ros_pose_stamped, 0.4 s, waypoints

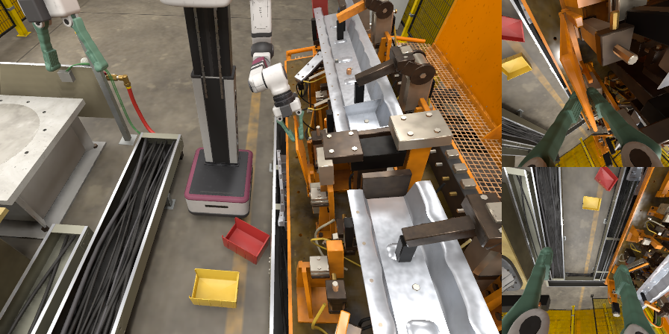R 627 -123 1317, 20 9 -98, 14 98 12, 100. L 415 371 956, 40 40 -82, -6 91 42, 7. Camera 1132 262 1620, -65 -4 -76, -7 100 1
right_pose: {position: {x: 0.6271, y: -0.1227, z: 1.3170}, orientation: {x: 0.075, y: 0.991, z: 0.054, w: 0.096}}
right_gripper: {position: 0.1000}
left_pose: {position: {x: 0.4148, y: 0.3715, z: 0.9556}, orientation: {x: 0.017, y: 0.955, z: 0.215, w: 0.204}}
left_gripper: {position: 0.0070}

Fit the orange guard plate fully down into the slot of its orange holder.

right_pose: {position: {x: 0.6259, y: -0.1249, z: 1.3174}, orientation: {x: 0.076, y: 0.991, z: 0.054, w: 0.096}}
left_pose: {position: {x: 0.4139, y: 0.3872, z: 0.9571}, orientation: {x: 0.017, y: 0.954, z: 0.221, w: 0.205}}
left_gripper: {position: 0.0000}
